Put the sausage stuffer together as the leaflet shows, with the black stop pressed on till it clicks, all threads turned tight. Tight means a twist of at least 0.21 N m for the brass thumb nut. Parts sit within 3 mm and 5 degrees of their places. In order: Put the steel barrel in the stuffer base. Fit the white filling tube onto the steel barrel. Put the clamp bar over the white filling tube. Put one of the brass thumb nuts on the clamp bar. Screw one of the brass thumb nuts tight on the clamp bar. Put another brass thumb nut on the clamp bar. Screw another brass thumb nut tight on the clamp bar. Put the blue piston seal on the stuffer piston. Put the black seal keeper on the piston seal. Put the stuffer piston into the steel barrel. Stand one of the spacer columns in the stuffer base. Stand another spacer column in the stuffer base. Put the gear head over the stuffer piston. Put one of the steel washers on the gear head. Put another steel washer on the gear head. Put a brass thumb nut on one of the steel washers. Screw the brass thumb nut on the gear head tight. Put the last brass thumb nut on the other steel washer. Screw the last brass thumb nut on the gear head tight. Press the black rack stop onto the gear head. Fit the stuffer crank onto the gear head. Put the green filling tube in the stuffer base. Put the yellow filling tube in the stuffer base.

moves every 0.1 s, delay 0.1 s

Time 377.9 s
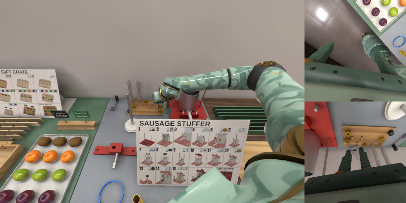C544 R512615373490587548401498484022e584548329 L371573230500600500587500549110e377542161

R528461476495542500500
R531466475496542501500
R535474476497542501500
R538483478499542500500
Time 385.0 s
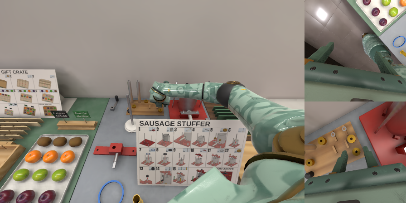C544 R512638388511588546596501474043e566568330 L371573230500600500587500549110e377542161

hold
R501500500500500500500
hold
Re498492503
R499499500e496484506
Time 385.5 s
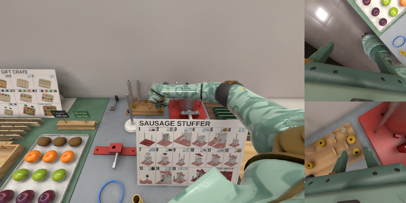C544 R512638388512588546596502473043e566567330 L371573230500600500587500549110e377542161

Re495480508
Re494480508
Re493480507
Re492480506
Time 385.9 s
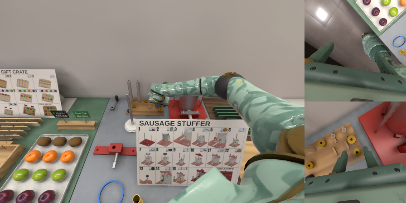C544 R512638388512588546596502472043e564559333 L371573230500600500587500549110e377542161

R500499500e492480505
R501499500e492484504
hold
hold
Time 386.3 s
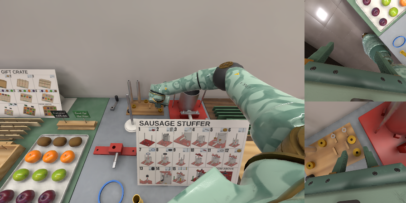C544 R512639388512588546596502472043e561553335 L371574230500600500587500549110e377542161

hold
hold
R500506500
R500513500
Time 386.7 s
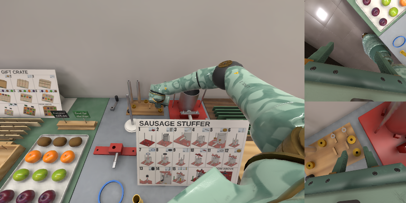C544 R512640388512588546596501472043e560554335 L371574230500600500587500549110e377542161

R501521499500499500500
R501524499
R500522499
R500516499
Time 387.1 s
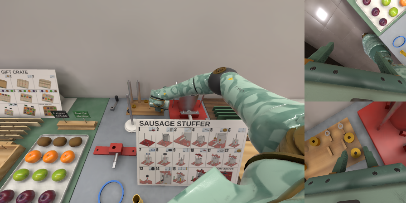C544 R512649388512588546596501473043e558560334 L371574230500600500587500549110e377542161

R500508499
R500502500
hold
R500500499500500500460
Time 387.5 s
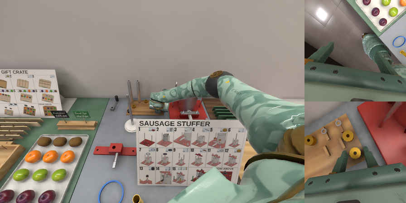C544 R512651388512588546596501473043e557561333 L371574230500600500587500549110e377542161

R500500499500500500460
R501499500500500500472
R501499500
hold
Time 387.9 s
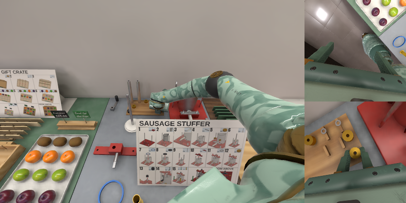C544 R512651388512588546596501473027e557561333 L371574230500600500587500549110e377542161

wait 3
R500494500
R500487499
R503476496498500500500
R508468490496500501500
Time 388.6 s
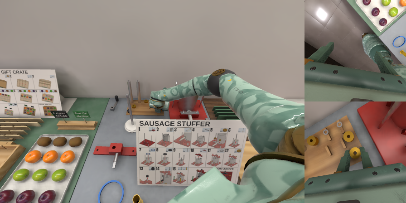C544 R513646387511588545596501473027e560558334 L371574230500600500587500549110e377542161

R521466482493500502500
R534468476491500502500
R544473475491500502500
R550478477493500501500e553481482
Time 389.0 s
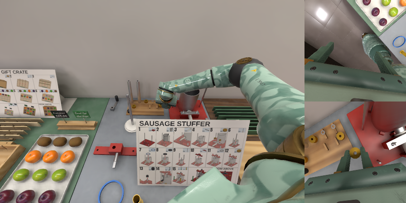C544 R525633378508593536596502474027e578548332 L371574230501600500587500549110e377542161

R554483480e552485477
R556487484500500500500e549490473
R558494490503500499500
R558500496506499498500
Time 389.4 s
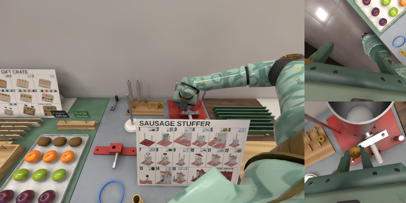C544 R548627371508593535596502474027e599543320 L371573230501600500587499549110e377542161

R551506503508499497500
R541510507508500497500
R528510508506500498500
R517506505
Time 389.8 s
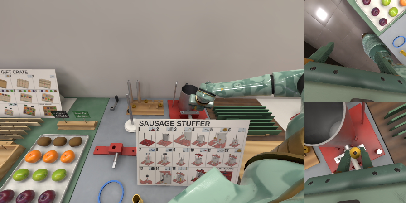C544 R565631373511589545597501475027e608544312 L371573230500600500587500549110e377542161

R508502502502500500500
hold
R500500500
hold
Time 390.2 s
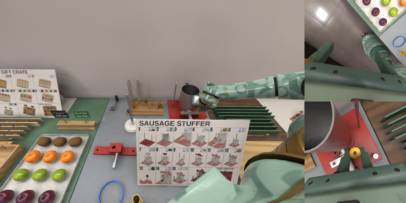C544 R567632374511588546597502475027e609545311 L371573230500600500587500549110e377542161

hold
R500502500
R499504499499500500500
R499505499
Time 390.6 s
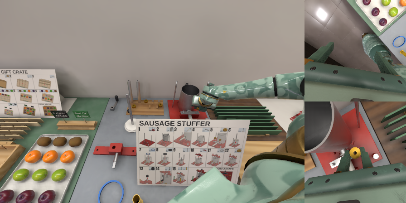C544 R567633374511588546597502474027e608545311 L371573230500600500587500549110e377542161

R499505500499500500500
R499506500
R500506499
R500505499
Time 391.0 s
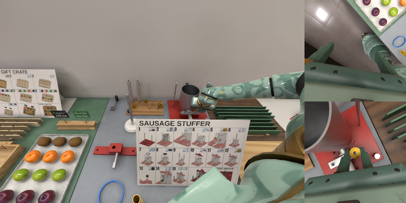C544 R567635374511589545597501474027e607545313 L371573230500600500587500549110e377542161

R500505499
R500505500
R500505500
R500505500
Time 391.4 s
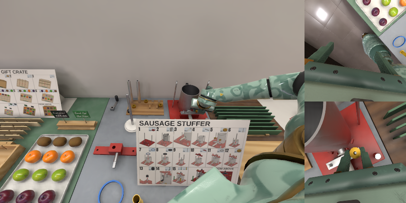C544 R567638374511589545597501474027e606546313 L371573230500600500587500549110e377542161

R500505500
R500499500
hold
hold
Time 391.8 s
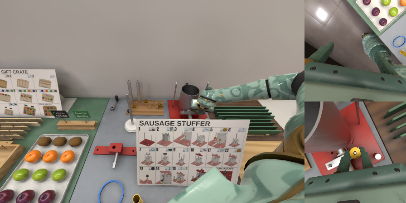C544 R567638374511589545597501474027e606546313 L371573230500600500587500549110e377542161

hold
hold
hold
R499500500500500500510
R499500500500500500509
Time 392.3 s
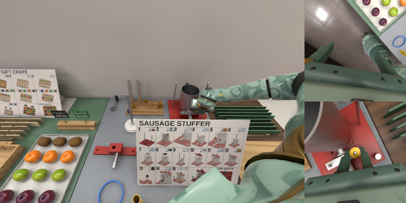C544 R567638374511589545597501474027e606546313 L371573230500600500587500549110e377542161

hold
hold
R501499500499499500500
R500500499498495500500
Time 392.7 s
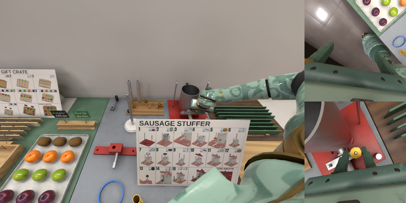C544 R567638374510589544597501475036e606546314 L371573230500600500587500549110e377542161

R500500499497489500500
R499501499495478498500
R499501499493469497500
R499501498493464496500
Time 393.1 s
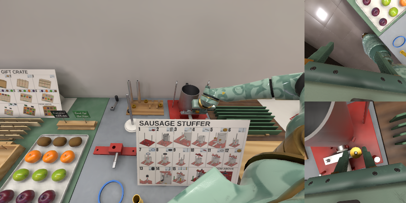C544 R566638374500592540600498504036e608546312 L371573230500600500587500549110e377542161

R499501498493462495500
R499501498493461494500
R500501498494460493500
R500501498495460492500
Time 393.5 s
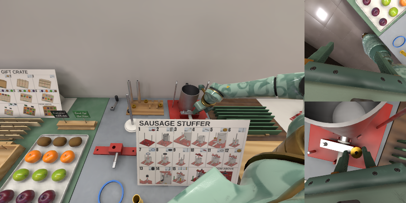C544 R566639373489595529582492556036e609545311 L371573230500600500587500549110e377542161

R500500499497461492500
R501500499498462492500
R501500499499465492500
R500500499500473493500
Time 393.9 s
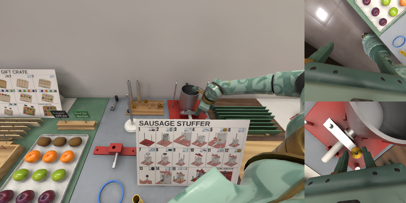C544 R566639373487597520540487591037e607545313 L371573230500600500587500549110e377542161

R499500499501482496500
R499500499500491498500
hold
hold
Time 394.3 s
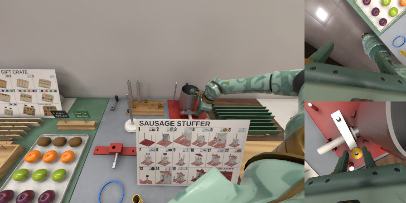C544 R566639373488597519524484596037e606545313 L371573230500600500587500549110e377542161

hold
R500500499498524504484
R500500499495548509500
R500501498494559511500
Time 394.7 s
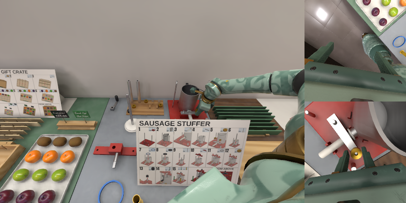C544 R566639374488597519554490583029e606545313 L371573229500600500587500549110e377542161

R500501496494560511500
R499501496493560511500
R499501497493560512492e500499500
R499501498493560512500
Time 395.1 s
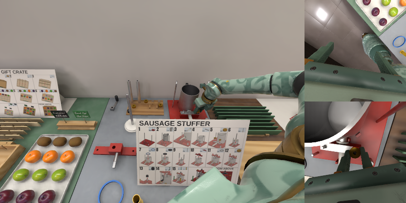C544 R566639373489597520599509513027e607546313 L371573230500600500587500549110e377542161

R499501498494551511510
R500501498498512503509
R500500499503468495500
R500499500506446490500
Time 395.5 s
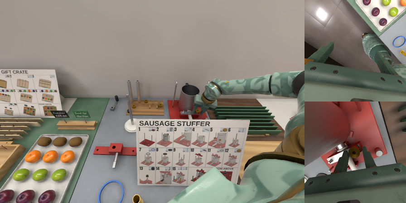C544 R566640373488597519599513493037e607546313 L371573230500600500587500549110e377542161

R500499500506441489500
R500499500506441489500e498497503
R500499500506441489500
R500500500506441489500
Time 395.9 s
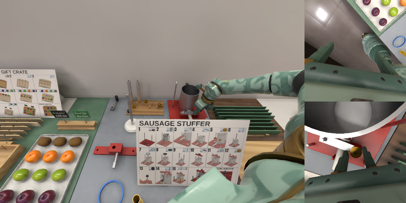C544 R566639373488597519570494571037e606545313 L371573230500600500587500549110e377542161

R501500500505449491485
R499499500501489498500
R498500497496532506500
R498500497494554510500
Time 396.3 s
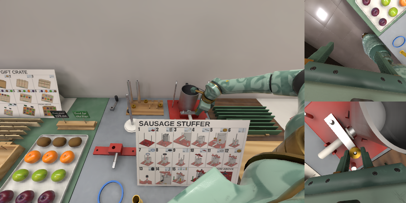C544 R566639373489597519554490583029e606545313 L371573230500600500587500549110e377542161

R498500497494560512500
R498501497494561512500
R499501497493560512490e500499500
R499501498493560513500
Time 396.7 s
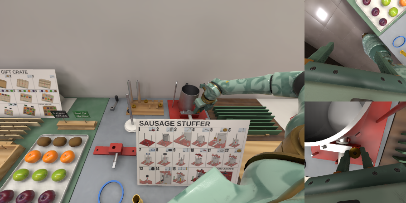C544 R566639373489597520599509514029e607546313 L371573230500600500587500549110e377542161

R499500498494553511510
R500499499498512503507
R500499499502468495500
R500499500505446491500
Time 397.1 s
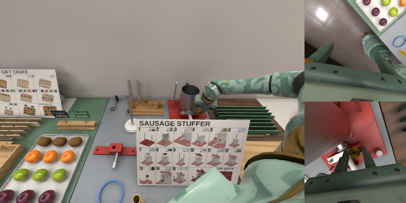C544 R566639373488597519599513493036e607546313 L371573230500600500587500549110e377542161

R500500500506442490500
R500500500506441489500e498497503
R500500499506441489500
R500499500507440489500
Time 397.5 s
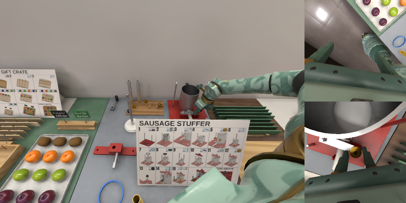C544 R566639373488597519570495571036e606545313 L371573230501600500587500549110e377542161

R500499500506449491485
R499499500501488498500
R499499499496532506500
R498500496494555510500
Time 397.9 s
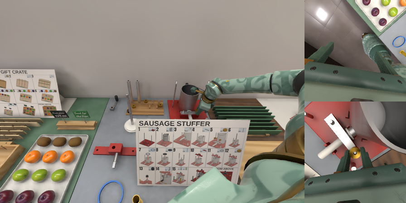C544 R567639373488597519554490583028e606545313 L371573229500600500587500549110e377542161

R498501497494560511500
R498501497493560512492e499499501
R499501497493560512500
R499500498493560512500
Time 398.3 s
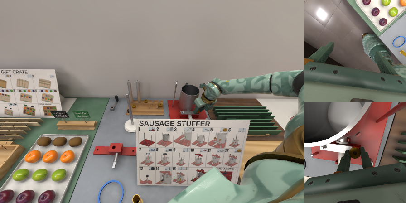C544 R566639373489597520599508514027e606546313 L371573230500600500587500549110e377542161

R499500498494553511510
R499500498498513504509
R500500499503468496500
R500500500506446491500
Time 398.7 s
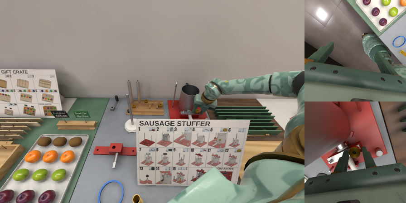C544 R566639373488597519599513493037e607546313 L371573230500600500587500549110e377542161

R500499500506442489500
R500499500506441489500e498496503
R500499500506441489500
R500499500506440489500
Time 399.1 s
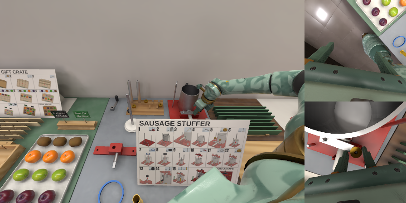C544 R566639373488597519571495571037e606545314 L371573230500600500587500549110e377542161

R501500499505444490500
R500500499504465494500
R499500499502487498500
hold
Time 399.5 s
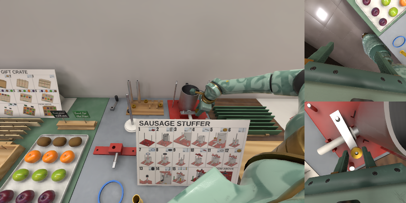C544 R566639373488597520524484596037e606545313 L371573230500600500587500549110e377542161

hold
R500500499497524504484
R500500499494548509500
R499501495493559511500
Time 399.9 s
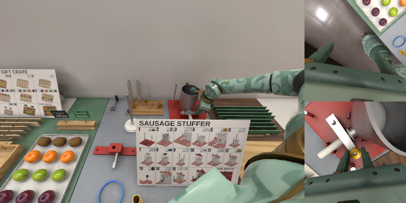C544 R566639373488597519554490584029e606545313 L371573229500600500587500549110e377542161

R499500496493560511500
R499501496493560511500
R499501497493561512490e500499500
R499501497493560512500
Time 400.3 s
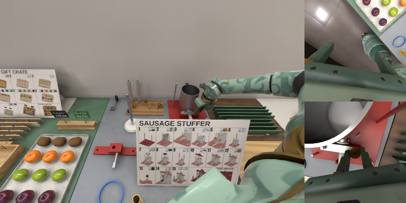C544 R566639373489597520599509513028e607546313 L371573230500600500587500549110e377542161

R499501497494552511510
R500501498498512503508
R500500500503469495500
R500500500505446491500
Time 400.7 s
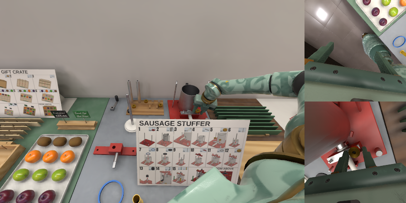C544 R566639373489598519599513493036e607546313 L371573230500600500587500549110e377542161

R500500499506441490500
R500499499506441489500e499497502
R500499500506441489500
R500499501506441490500
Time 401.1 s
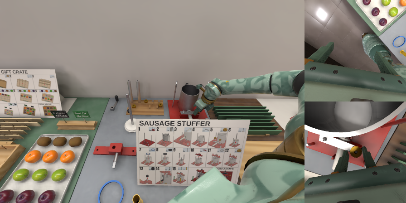C544 R566639373488598519570495571036e606545313 L371573229500600500587500549110e377542161

R501500500505449491485
R500500500501489498500
R498500496496532506500
R498500496495555510500
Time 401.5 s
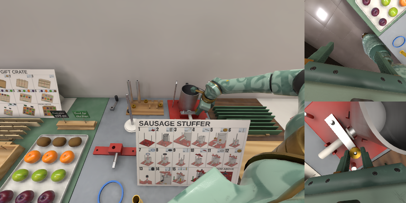C544 R566639373488597519554490584028e606545313 L371573229500600500587500549110e377542161

R499501496494560511500
R499501496493560512492e499499501
R499501496493560512500
R499500497493560512500
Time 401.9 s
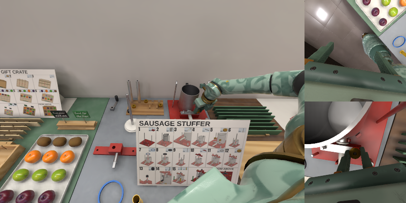C544 R566640374489597520599509514027e606546313 L371574230500600500587500549110e377542161

R499500497493552511510
R499500497497513503509
R500499498503469495500
R500499499505446491500
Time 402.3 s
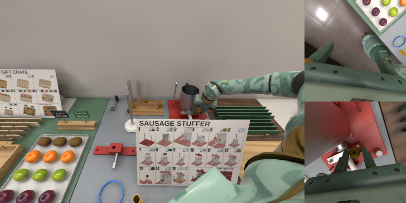C544 R566640373488597519599513493037e607546313 L371574230500600500587500549110e377542161

R500500500506441489500
R500500500506441489500
R500500500506441489500e498496503
R500499500506441489500
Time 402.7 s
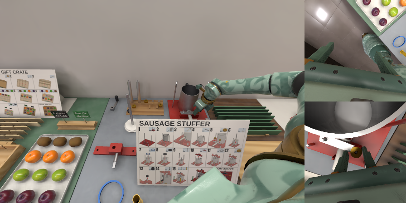C544 R566640373488598519571495571037e606546313 L371573230500600500587500549110e377542161

R500499500505448491485
R500500499501489498500
R498500496496532506500
R499500496494555510500
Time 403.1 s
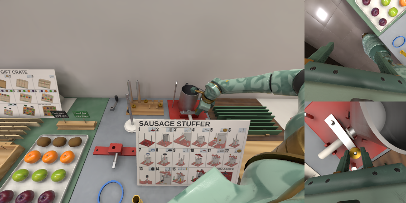C544 R566639373488597520554490583029e606545313 L371573230500600500587500549110e377542161

R499500496493560512500
R499501496493560512490
R499500497493560511500
R498500498493560512500e499499501
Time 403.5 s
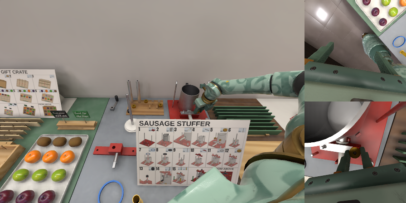C544 R566639373489597519599509513027e607546313 L371573230500600500587500549110e377542161

R499500499495552510510
R500500499499512503509
R500499499503468495500
R500499500505445491500
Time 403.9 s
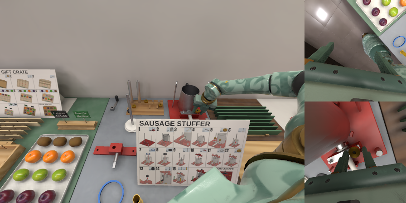C544 R566640373489597519599513493036e606546313 L371573230500600500587500549110e377542161

R500500500506441490500
R500500500506441489500
R500499499506441489500
R500499500506441489500e498497503
